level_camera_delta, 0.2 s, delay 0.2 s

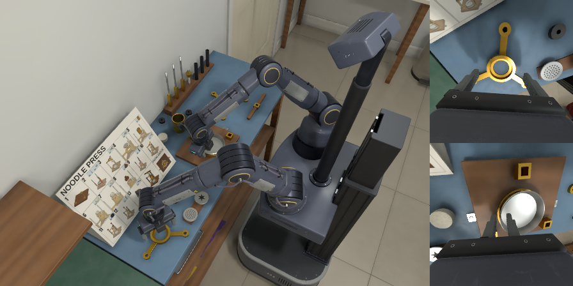R -50 1230 855, 10 98 18, 47 -21 86, 22. L -205 1227 514, 0 100 0, 85 0 53, 100. Base. Camera 2077, -1 81 59, 100 1 0

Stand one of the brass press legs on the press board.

R476457534503498513522 L500500500500500500500
